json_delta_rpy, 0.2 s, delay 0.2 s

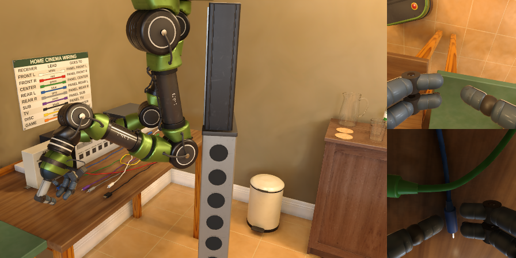R 551 -71 8, -6 13 -99, -99 10 8, 16, tips 0 -17 129, 12 16 130, -12 16 130. L 313 404 243, 12 -6 -99, 30 96 -2, 18, tips 0 18 129, 12 -17 131, -12 -17 131. Base. Camera -89 1141 726, 5 -94 -33, -100 -7 3

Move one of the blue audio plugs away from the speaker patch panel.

{"right": {"grip": 0.14}}
